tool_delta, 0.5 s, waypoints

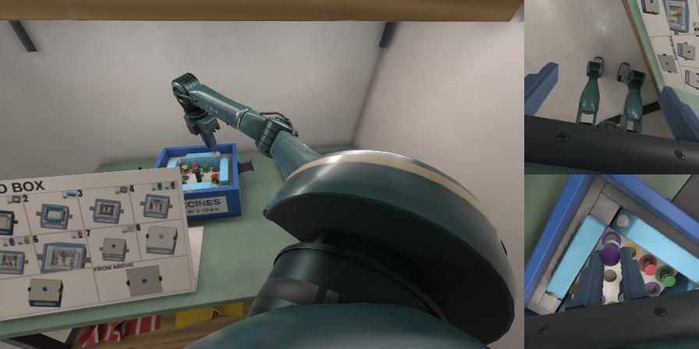R -181 342 610, 14 98 16, 80 -2 -60, 19. L -430 120 52, 0 100 0, 51 0 86, 110. Base. Head -59 38. Camera 1310, 0 61 79, 100 0 0

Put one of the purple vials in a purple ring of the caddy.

R490495539501500500492 L500501500 B500500500
